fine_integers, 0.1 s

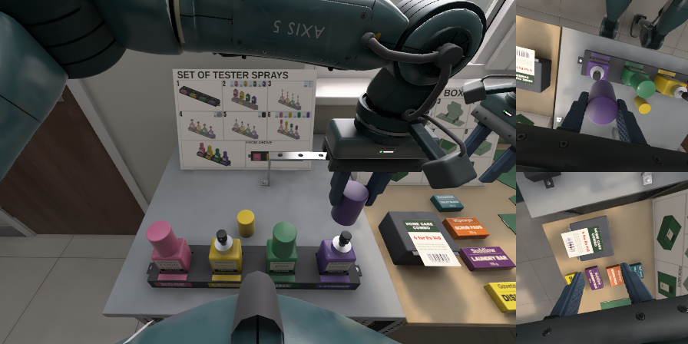R 422 -412 224, -1 0 -100, 100 0 -1, 54. L 326 -142 247, 0 0 -100, 1 100 0, 40. Base. Head 0 45. Camera 111 0 510, 71 0 -70, 0 -100 0
42238,-41166,22385,-22127,-22213,85,5376,32649,-14174,24674,92,31410,-14,3988,0,0,0,-10,7769

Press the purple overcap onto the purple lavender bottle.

42329,-41178,22346,-22257,-22134,102,5376,31750,-15665,22675,109,31424,-115,3570,-17,-3,0,-5,7767
